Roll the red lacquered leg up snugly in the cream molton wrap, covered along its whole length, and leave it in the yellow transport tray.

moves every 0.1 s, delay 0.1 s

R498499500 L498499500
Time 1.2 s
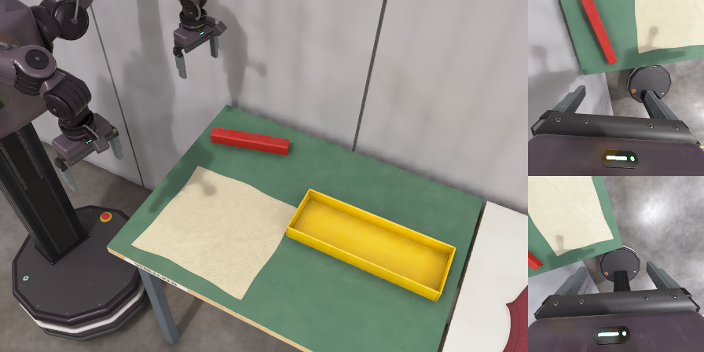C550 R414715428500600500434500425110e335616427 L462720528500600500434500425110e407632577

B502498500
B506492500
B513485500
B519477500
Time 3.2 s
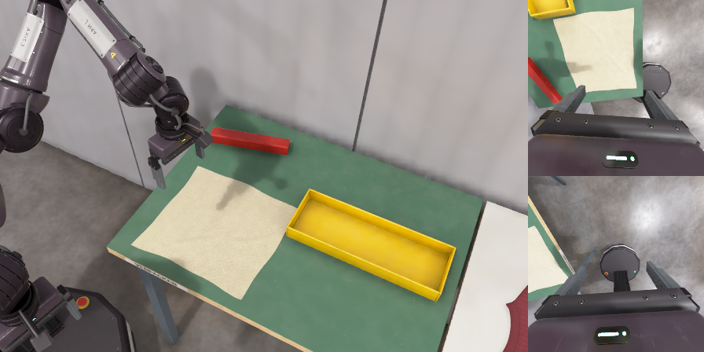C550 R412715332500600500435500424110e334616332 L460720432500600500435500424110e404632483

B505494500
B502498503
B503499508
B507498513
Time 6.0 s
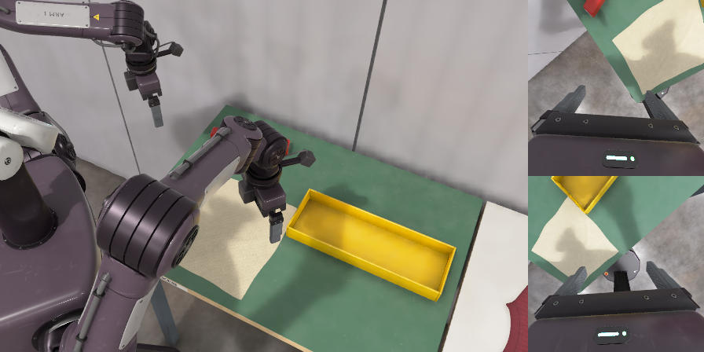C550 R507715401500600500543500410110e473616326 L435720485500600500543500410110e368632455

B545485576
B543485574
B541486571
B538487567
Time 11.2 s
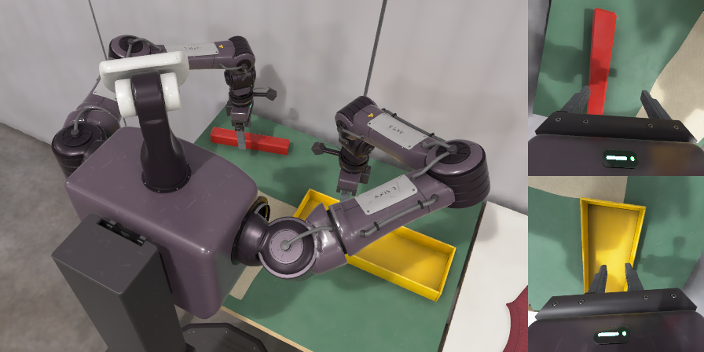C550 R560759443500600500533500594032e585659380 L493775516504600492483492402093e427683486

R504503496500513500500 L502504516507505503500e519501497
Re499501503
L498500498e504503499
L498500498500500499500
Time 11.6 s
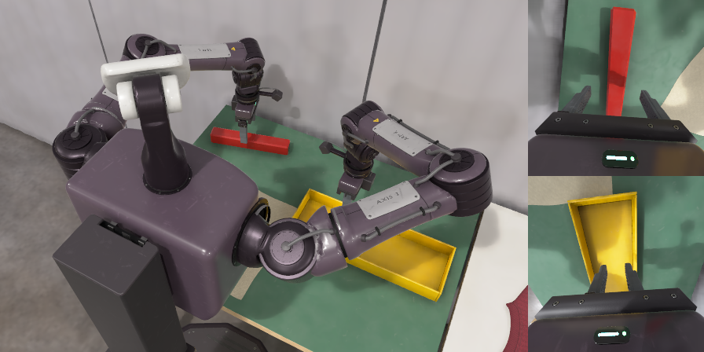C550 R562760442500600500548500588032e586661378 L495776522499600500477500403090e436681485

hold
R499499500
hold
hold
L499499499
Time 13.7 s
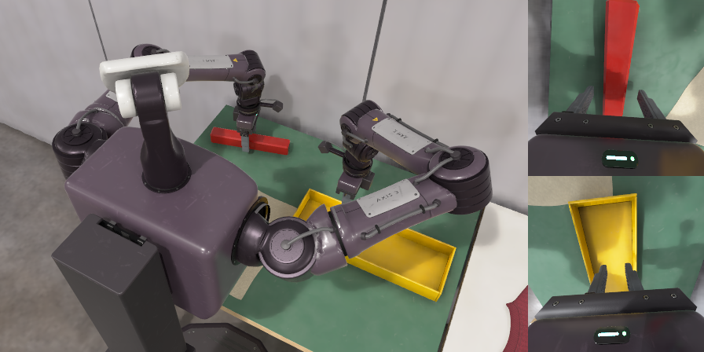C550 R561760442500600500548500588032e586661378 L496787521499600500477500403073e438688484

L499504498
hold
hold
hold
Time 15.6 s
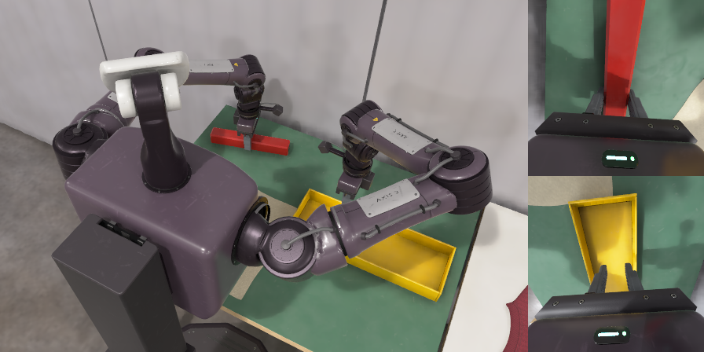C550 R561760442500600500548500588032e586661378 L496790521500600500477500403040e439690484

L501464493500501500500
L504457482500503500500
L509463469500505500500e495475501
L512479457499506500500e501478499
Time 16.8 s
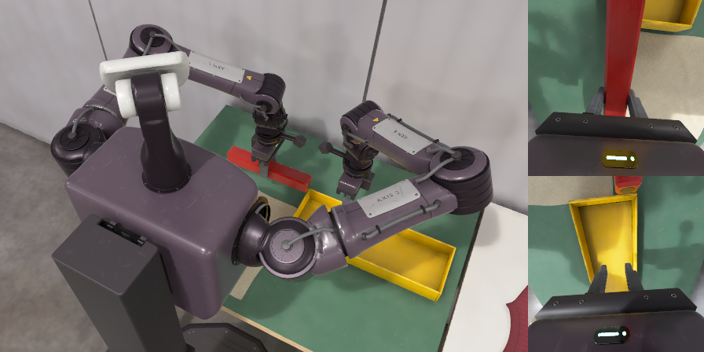C550 R561760442500600500548500588032e586661378 L510771476500600500453500412040e441673483

hold
hold
hold
B497501500
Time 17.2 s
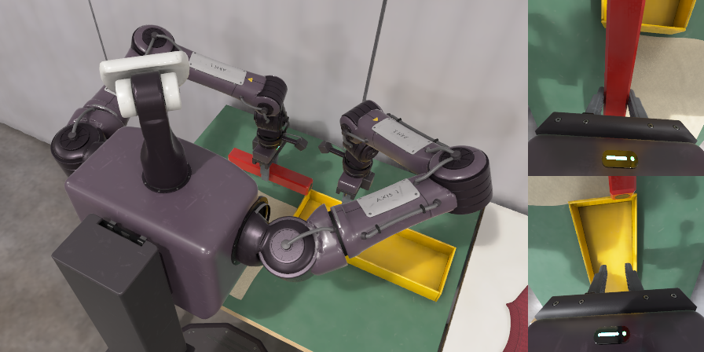C550 R561760442500600500548500588032e586661378 L511771475500600500453500412040e443674482

L499498499 B487506500
B474512500
B462518500
B453522500
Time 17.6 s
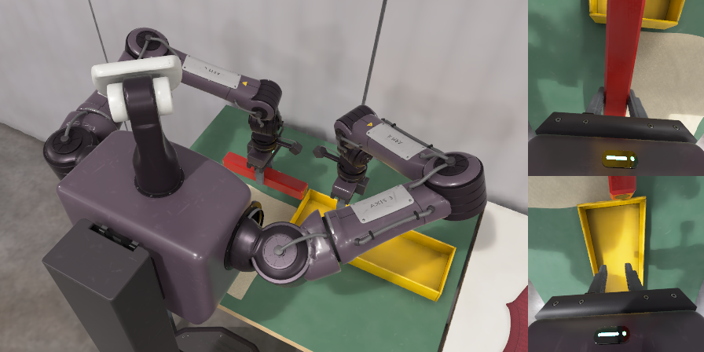C550 R555761437499600500548501588032e581661374 L505772470499600499453499412040e437674479

B448523500
B449523500
B453522499
B461518499
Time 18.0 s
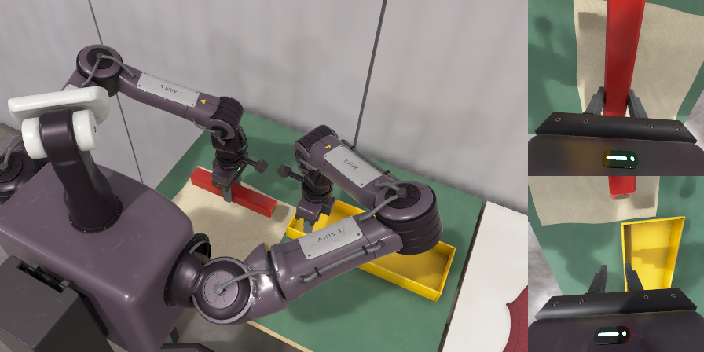C550 R534760421500600501548500588032e562661360 L483771454500600500453500412040e418674464

B472512500
B485507500
hold
hold
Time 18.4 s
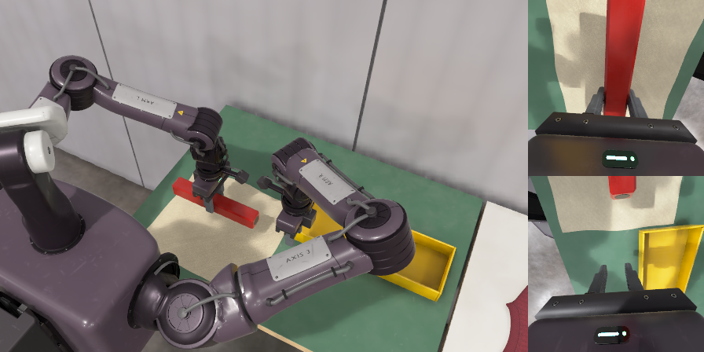C550 R524760415500600500548500588032e550661352 L474771448500600500452500412040e407674455

hold
hold
hold
hold
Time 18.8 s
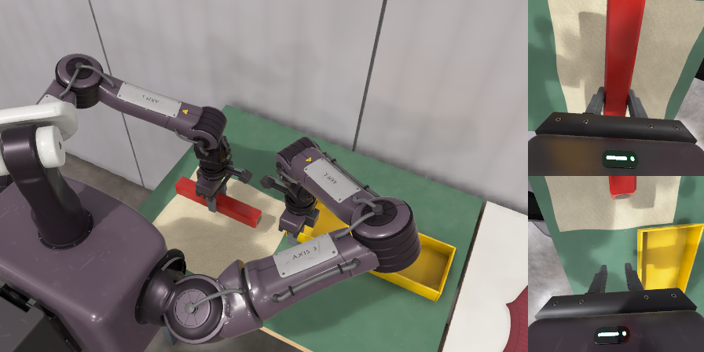C550 R526760415499600500548500588032e550661352 L476771448500600500452500412040e407674456

R498499499
hold
hold
hold
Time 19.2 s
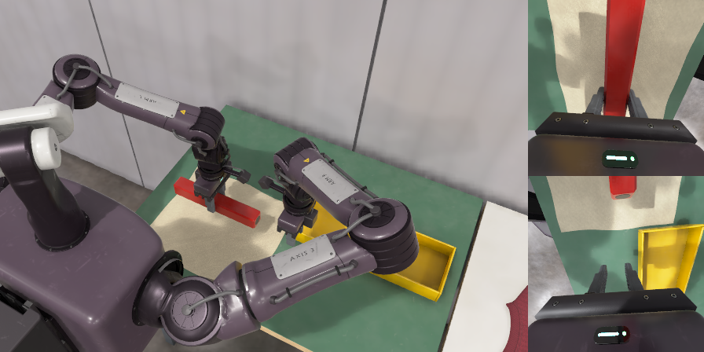C550 R525760415500600500548500588032e550661351 L475771448500600500452500412040e407674456

L499507498
L499517497
L499524496
L500527497
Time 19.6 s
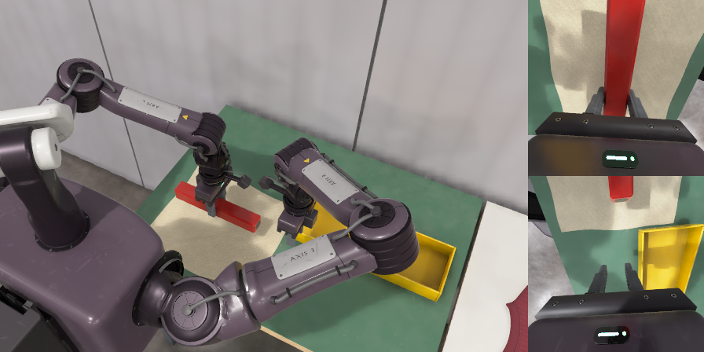C550 R525760415500600500548500588032e550661351 L475777447500600500452500412040e408676456

L499526498
L499521499501501499500
L499514498
L498510499500500500520
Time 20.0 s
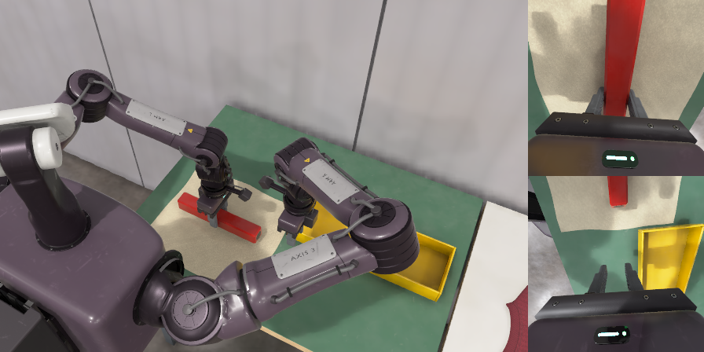C550 R525760415500600500548500588032e550661351 L476788447500600500452500413040e410683455

hold
hold
L499499500
hold
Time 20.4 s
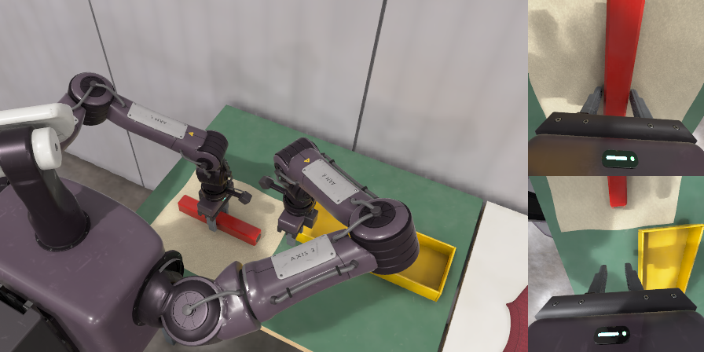C550 R525760415500600500548500588032e550661351 L475790447500600500452500412058e411685455

hold
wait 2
L499486499
R499500501 L498473501500500500496e496484502
R498503511 L495471512e492480503
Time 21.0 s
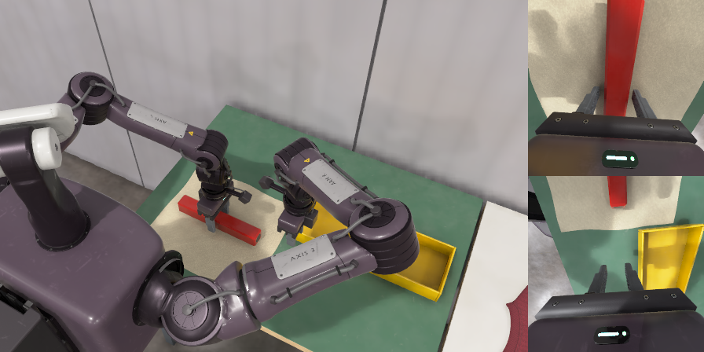C550 R525760415500600500548500588032e550661351 L476788447500600500452500412060e410684455

R497508524 L491475524500500500491
R497513536 L488486537
R498515543 L487496544500500500494
R498516545 L486500546
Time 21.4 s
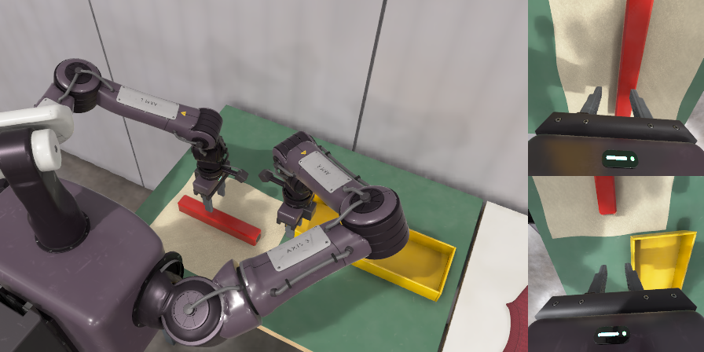C550 R525764425500600500548500588032e547663361 L473777457500600500452500412051e405677457

R498516544 L486500545500500500494
R497516543e472514541 L486500545
R498516543 L486500545501500500494
R498517542 L486502544
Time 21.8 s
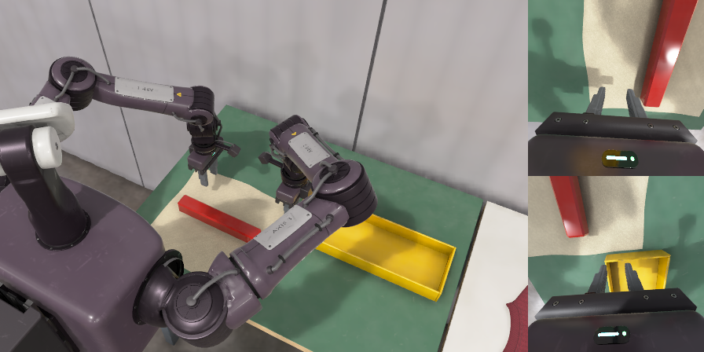C550 R525772445499600499548501588032e537668379 L467778478500600500452500412039e402677457

R499519539500501499500 L487506539
R499524527 L492515526
R499528513e479534516 L496523513
R500528502e488532507 L498526503e515519495
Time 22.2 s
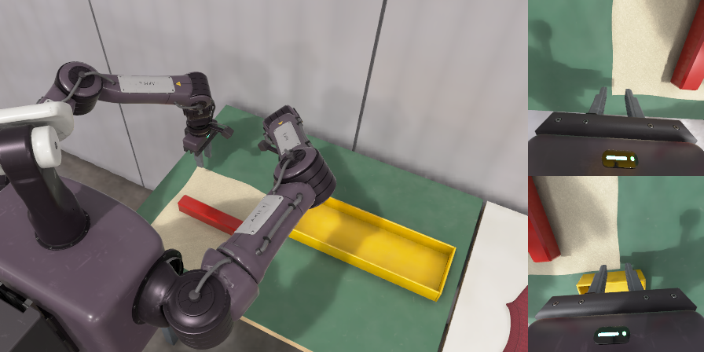C550 R524781462500600499548501588032e523679393 L463782495500600500452500412033e405681457

R501524498 L499523499
R501517498 L500516498
R500510498 L499510498
R499503498 L499503499
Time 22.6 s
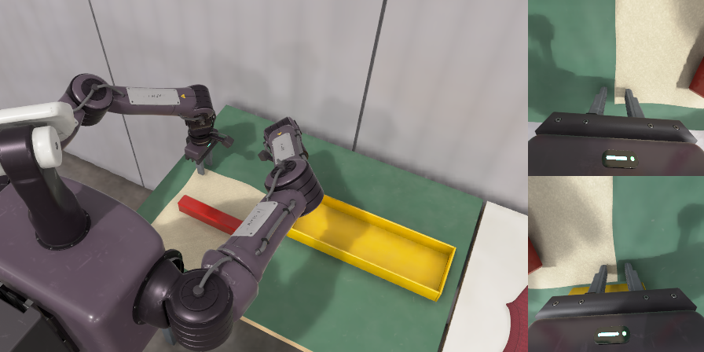C550 R525792463500600499549501587032e520689395 L462792496500600500452500412033e409687455

L499503499
R499504498
hold
R499504497500500500483 L499503498500500500482
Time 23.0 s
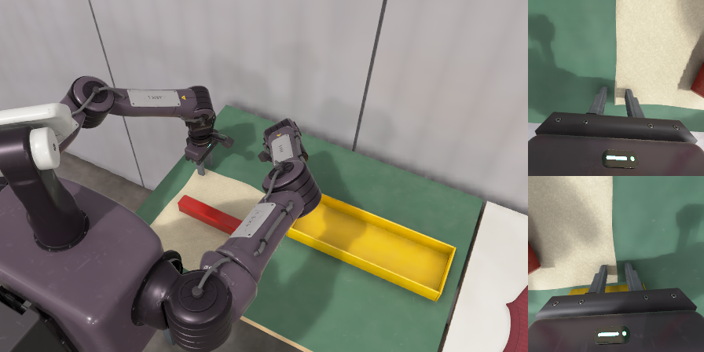C550 R525792463500600500549500587032e519689396 L462792496500600500452500412033e410687455

R497503495 L497503496
R496503492500500500468 L495502492500500500467
R495502490 L494502490
R496502491 L496501492
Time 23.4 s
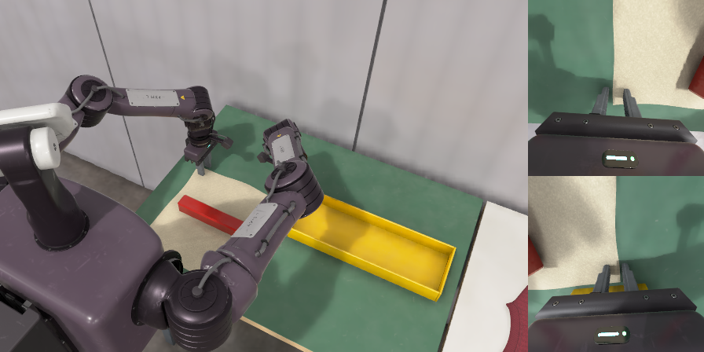C550 R524792462500600499548501588015e521688395 L462792495500600500452500412019e408687456

hold
L498501497
hold
hold
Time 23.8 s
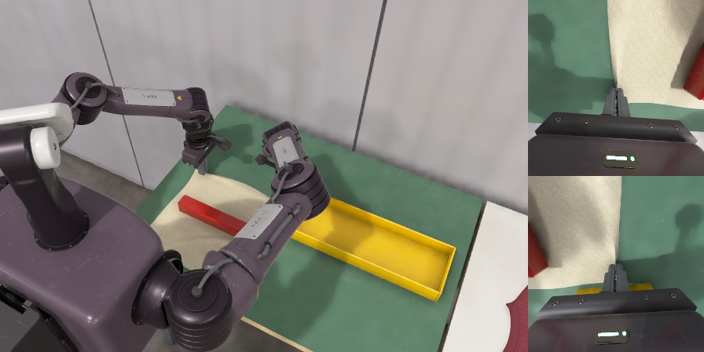C550 R523792460500600500548500587002e523687393 L461792493500600500452500412002e406686457

hold
R498491493 L497491495
R496480489 L495480491
R494468487 L493468488
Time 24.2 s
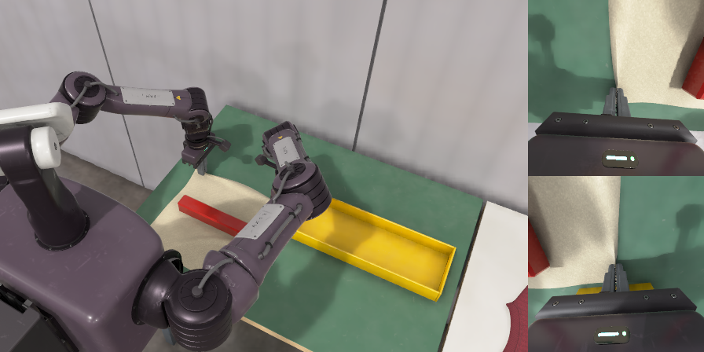C550 R523791459500600500548500588002e525686392 L460791493500600500452500412002e404685457

R491462482 L491464483
R488463477e516474485 L488465477500500500500e479476502
R485468472 L485469472
R483474467 L483474469
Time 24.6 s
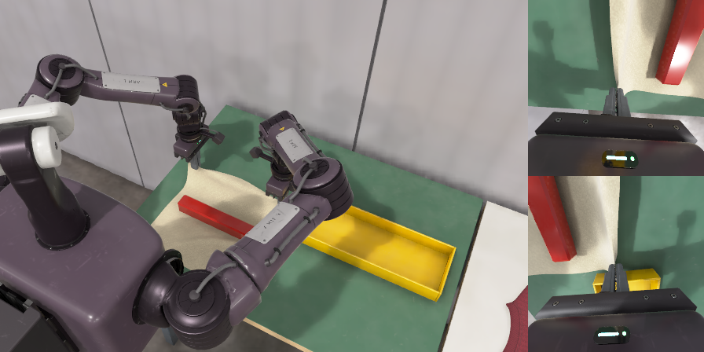C550 R519776452500600500548500588002e533675385 L457777486500600500452501412002e394675459

R482479465 L482480467
R481488463 L481489465
R480497462 L481497464
R481505463e510501487 L481504464e483501499
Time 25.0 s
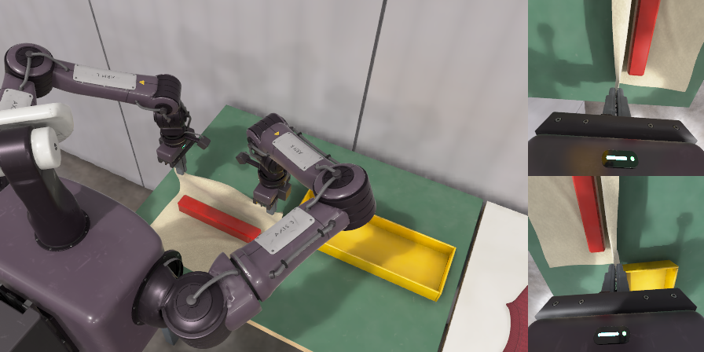C550 R511767437500600500548500587002e541670375 L449768472500600501452501412002e381669459

R482510466 L482510466e488502499
R485518473 L486518473
R490527480 L490524481
R495529489 L494527489
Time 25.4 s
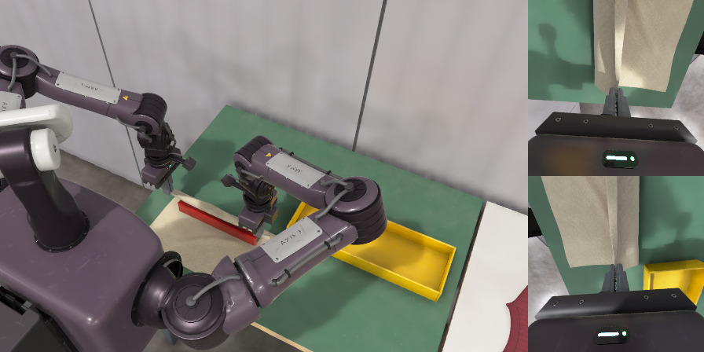C550 R503772423500600500549500587002e544672371 L441772457500600500452500412002e374671459

R498528495 L497528494
R499526498 L499526498
R500523500 L500522500
R501518501e497508506 L500517501
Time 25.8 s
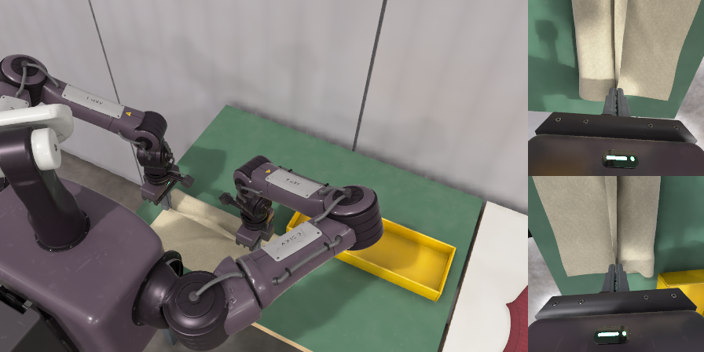C550 R501785420500600499548501587002e544679372 L439785455500600500452500412002e376678460

R501512501 L500512501
R500506500 L500506500
hold
hold
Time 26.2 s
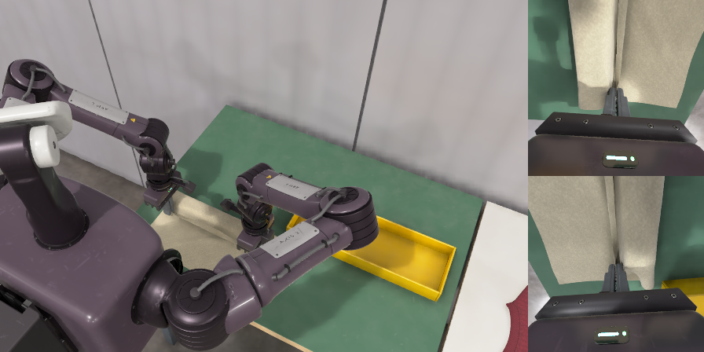C550 R502791421500600500548500588002e543682374 L440791455500600500452500412002e378680460

hold
R500500499500500500514 L499500500500500500514
hold
hold
